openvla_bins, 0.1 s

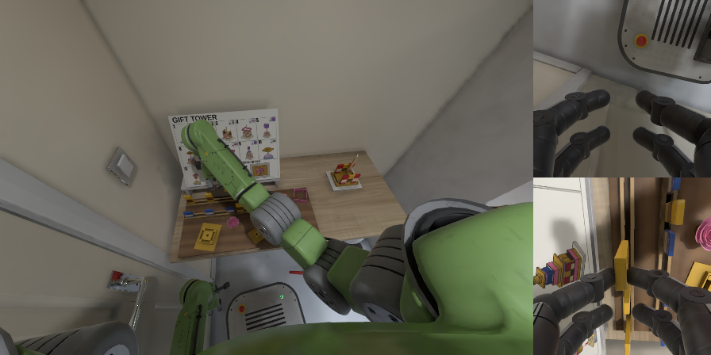R -191 18 713, -1 53 85, 12 84 -53, 5, tips 18 -10 147, 18 10 147, -18 16 147, -18 -17 146. L -225 519 763, 0 60 80, 43 73 -54, 21, tips 18 18 146, 18 -18 147, -18 -18 147, -18 18 147. Base. Head -14 53. Camera 1599, 0 -60 -80

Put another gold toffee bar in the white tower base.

128 128 128 128 128 128 0 128 128 128 128 128 128 128 128 128 128 128 128 128 128 128 128 128 128 42 128 128 128 128 128 128 128 128 128 128 128 128 128 128 128 128 128
